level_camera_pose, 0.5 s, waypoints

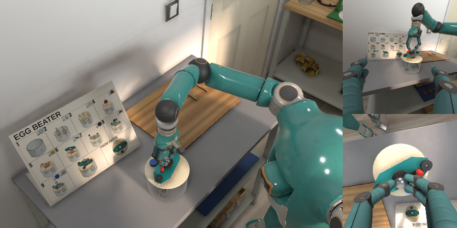R -15 1007 760, 0 100 0, -76 0 -65, 16, tips 0 -17 145, 12 17 147, -12 16 146. L 64 970 425, -49 7 87, 87 0 49, 126, tips 0 75 145, 12 -74 147, -12 -74 147. Base. Camera 1170, 0 72 70, 100 0 0
R496752440500600500424500435016t500500500i500500500m500500500 L516743356451507587587500549126t500500500i500500500m500500500 B500500500

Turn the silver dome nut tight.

R497752440500600500409500542001t500511496i500491498m500491497
